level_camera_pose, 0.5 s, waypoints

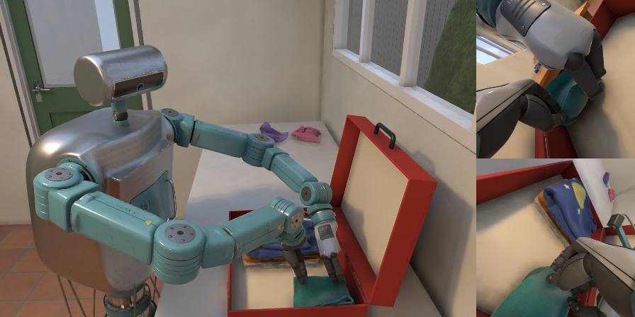R 132 682 825, 26 92 -31, 9 30 95, 4, tips 14 37 124, 19 56 125, 4 57 125. L 221 681 824, 26 95 -17, 6 16 98, 3, tips 18 -39 123, 20 -58 125, 4 -56 124. Base. Camera 749, -2 38 92, 100 5 0
R533670456526592469509530595004t500500500i500500500m500500500 L555670456526595483506516598003t500500500i500500500m500500500 B500500500

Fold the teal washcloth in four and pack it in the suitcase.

R533677466524592469508530595000t504525490i501484493m501492496 L556677466524595482505517598000t500478490i501516494m500506497
